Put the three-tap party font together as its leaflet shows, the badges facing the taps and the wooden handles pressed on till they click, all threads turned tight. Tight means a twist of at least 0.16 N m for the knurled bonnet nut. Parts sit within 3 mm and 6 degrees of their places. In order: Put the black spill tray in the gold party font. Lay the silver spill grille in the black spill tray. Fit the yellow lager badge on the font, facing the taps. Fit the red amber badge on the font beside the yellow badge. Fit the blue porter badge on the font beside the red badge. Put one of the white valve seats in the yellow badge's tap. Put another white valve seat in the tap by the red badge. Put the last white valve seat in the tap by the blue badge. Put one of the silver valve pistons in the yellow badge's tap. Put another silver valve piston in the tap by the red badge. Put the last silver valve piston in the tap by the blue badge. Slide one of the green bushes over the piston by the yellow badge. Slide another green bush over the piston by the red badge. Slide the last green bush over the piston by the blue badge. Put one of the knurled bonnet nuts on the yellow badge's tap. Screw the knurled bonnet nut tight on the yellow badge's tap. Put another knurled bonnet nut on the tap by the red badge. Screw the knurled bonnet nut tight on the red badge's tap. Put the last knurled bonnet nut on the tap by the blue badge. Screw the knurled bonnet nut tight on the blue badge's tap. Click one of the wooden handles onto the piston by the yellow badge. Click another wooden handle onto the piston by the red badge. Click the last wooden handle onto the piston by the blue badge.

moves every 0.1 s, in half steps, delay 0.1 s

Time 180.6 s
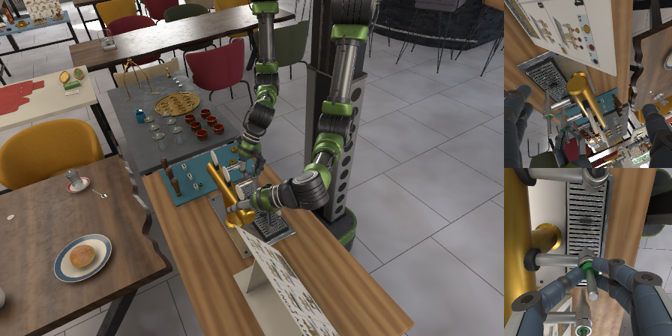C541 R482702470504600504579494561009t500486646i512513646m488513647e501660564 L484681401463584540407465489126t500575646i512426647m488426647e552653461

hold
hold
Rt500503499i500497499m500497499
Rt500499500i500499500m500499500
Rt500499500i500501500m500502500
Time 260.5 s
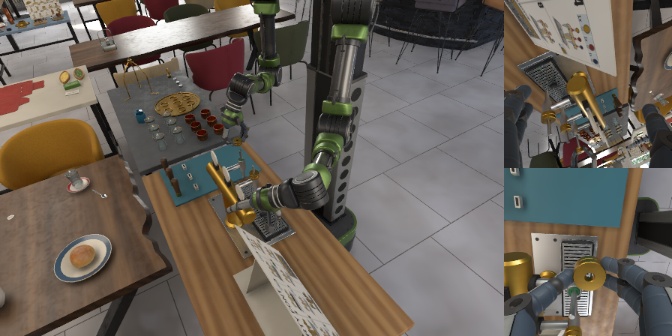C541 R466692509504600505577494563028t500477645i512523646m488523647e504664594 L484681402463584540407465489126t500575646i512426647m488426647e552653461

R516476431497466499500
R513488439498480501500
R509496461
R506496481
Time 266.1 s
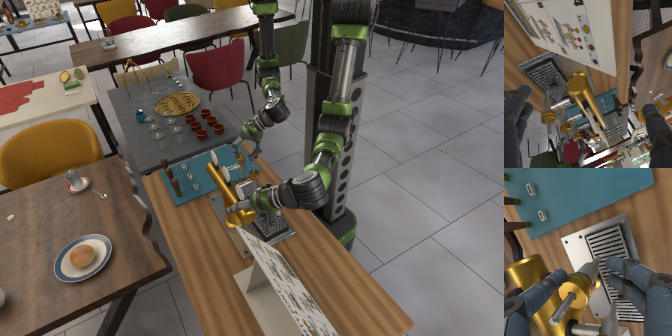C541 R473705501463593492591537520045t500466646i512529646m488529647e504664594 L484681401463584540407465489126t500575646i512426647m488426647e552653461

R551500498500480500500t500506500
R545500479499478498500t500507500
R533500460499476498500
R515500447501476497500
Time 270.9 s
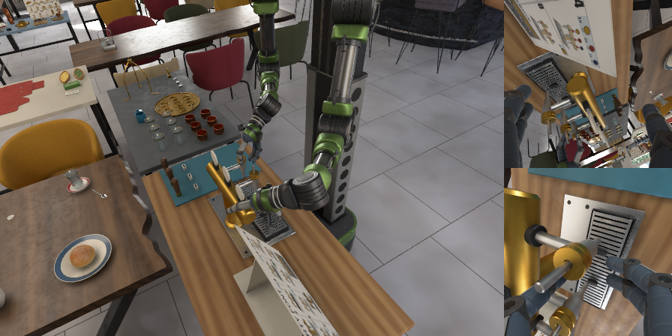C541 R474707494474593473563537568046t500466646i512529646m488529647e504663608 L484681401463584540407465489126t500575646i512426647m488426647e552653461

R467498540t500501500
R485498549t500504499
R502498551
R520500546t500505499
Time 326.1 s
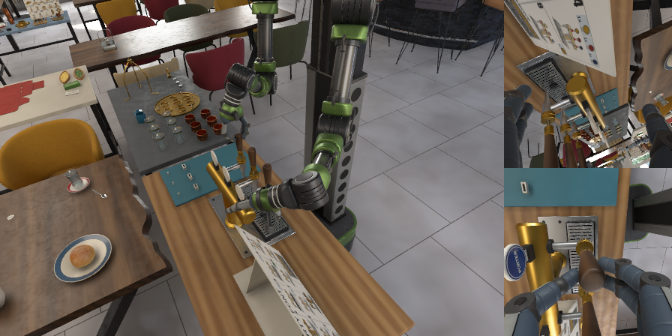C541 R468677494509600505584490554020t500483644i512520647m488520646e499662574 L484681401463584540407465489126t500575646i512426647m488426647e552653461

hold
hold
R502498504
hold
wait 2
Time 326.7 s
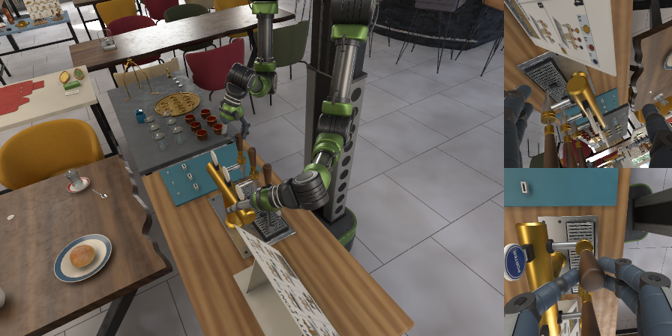C541 R469677494508600505584490554020t500483644i512520647m488520647e499662574 L484681401463584540407465489126t500575646i512426647m488426647e552653461

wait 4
Rt500520491i500481493m500482493
Rt500510496i500491497m500491497
Rt500499500i500500501m500500501
Rt500498500i500502500m500502500
Rt500498500i500503500m500503500
Rt500497500i500504499m500504499
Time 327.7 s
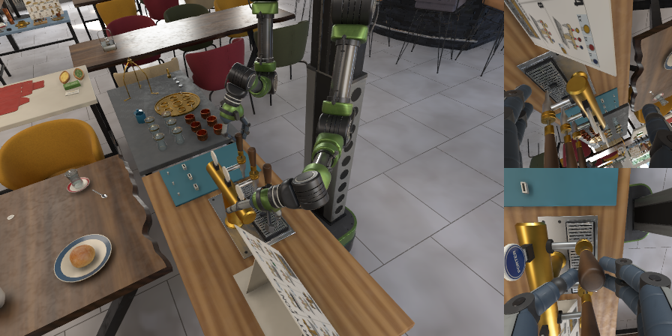C541 R469677494508600505584490554024t500481644i512522647m488521647e499662574 L484681401463584540407465489126t500575646i512426647m488426647e552653461

Rt500491500i500508499m500509499
Rt500490501m500508500
Ri500505500m500505500
Rt500496501
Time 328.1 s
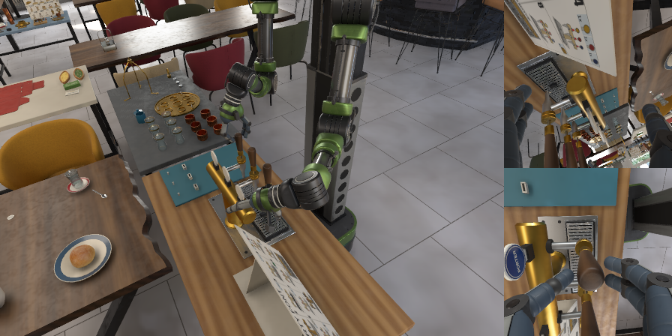C541 R469677494508600505584490554038t500473644i512528646m488529646e499662574 L484681401463584540407465489126t500575646i512426647m488426647e552653461

hold
R499486503
R499466503t500499500
R499444516500502500500
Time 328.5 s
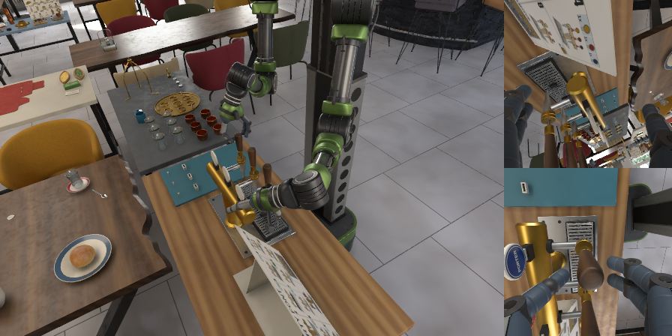C541 R469676494508600505584490554044t500469645i512530646m488530647e499662574 L484681402463584540407465489126t500575646i512426647m488426647e552653461

R502428538500506500500
R503436566500512500500
R504458593500516500500
R502484612500518500500
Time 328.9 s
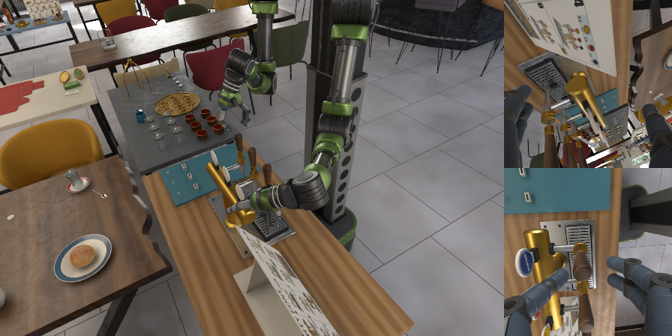C541 R469666500509600504586491550044t500468645i512530646m488530647e498662572 L484681401463584540407465489126t500575646i512426647m488426647e552653461

R495498620500520500500
R491504608500516500500
R487504588502512499500
R488502558
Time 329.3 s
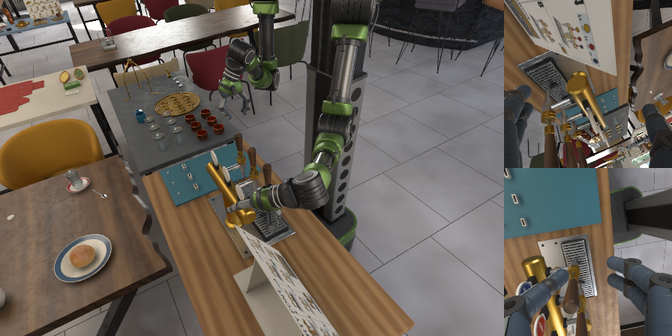C541 R468665519509600502591491541044t500468645i512530646m488530647e501664585 L484681402463584540407465489126t500575646i512426647m488426647e552653461

R492502531502504499500
hold
hold
hold
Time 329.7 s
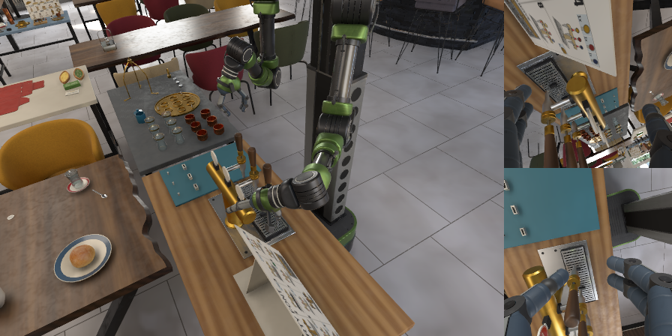C541 R467665524510599503592490539044t500468645i512530646m488530647e503664590 L484681401463584540407465489126t500575646i512426647m488426647e552653461

hold
hold
hold
hold
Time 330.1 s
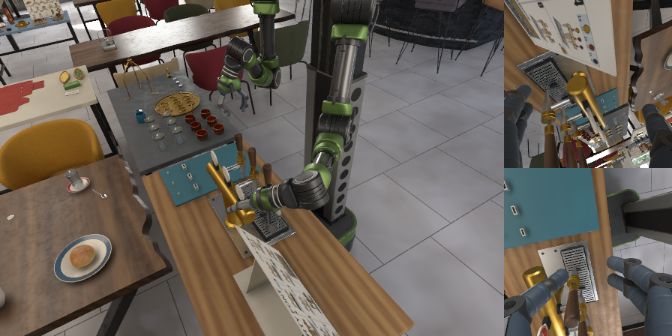C541 R467665524509599503592490539044t500468645i512530646m488530647e503664590 L484681402463584540407465489126t500575646i512426647m488426647e552653461

hold
hold
hold
hold
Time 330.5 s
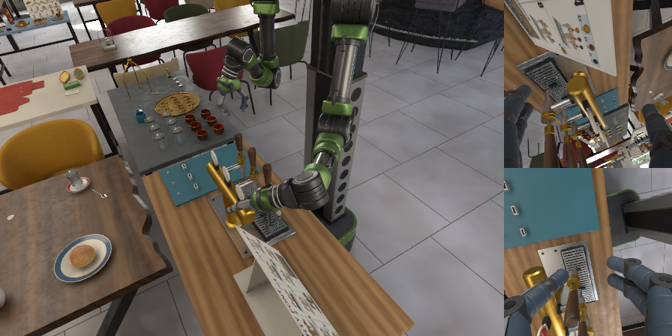C541 R467665524509599503592490539044t500468645i512530646m488530647e503664590 L484681402463584540407465489126t500575646i512426647m488426647e552653461

done
